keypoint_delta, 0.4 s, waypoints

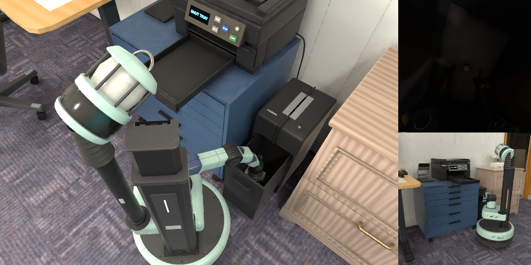R 246 1270 600, 10 99 8, 83 -4 -56, 40. Camera 1388, -2 81 58, 100 2 0

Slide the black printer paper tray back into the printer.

R500401500
